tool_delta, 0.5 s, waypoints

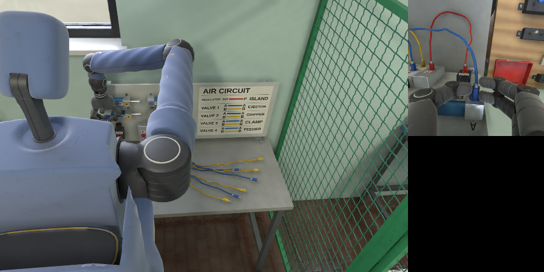R -451 1055 1240, -1 99 11, -99 0 -12, 11, tips 0 -18 158, 15 14 160, -15 16 160. Base. Camera 1289, 3 68 74, 100 -5 0

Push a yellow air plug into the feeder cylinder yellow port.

R501499499500500500512t500495500i500508500m500507501
